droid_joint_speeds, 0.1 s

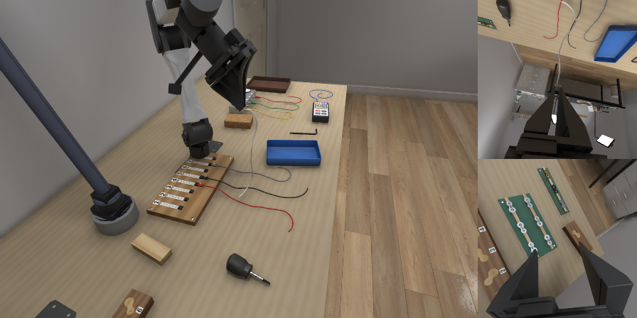R joints -45 -7 129 52 47 53, 315 -355 110, 54 43 -73, 84 -22 49, 75. L joints 41 -26 97 76 117 38, 257 199 262, 67 2 -74, -8 100 -4, 9. Camera 484 -270 512, -36 71 -60, 91 41 -6

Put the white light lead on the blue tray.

[0.00, 0.00, 0.00, 0.00, 0.00, 0.00, 0.00, -1.13, 0.07, -0.57, 0.31, -0.63, -0.89, 1.00]
